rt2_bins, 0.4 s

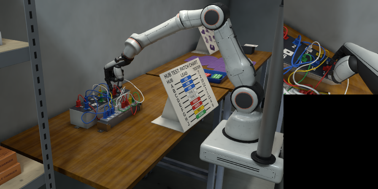R 745 8 995, 1 -4 -100, 99 -14 1, 13, tips 21 42 176, 21 91 178, 9 62 102, -14 57 93, -31 57 81. Base. Camera -199 1270 1560, 49 -80 -36, -85 -52 1

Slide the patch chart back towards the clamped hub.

0 128 126 142 128 128 128 235 128 129 128 128 128 128 128 128 129 128 128 128 128 128 129 128 128 128
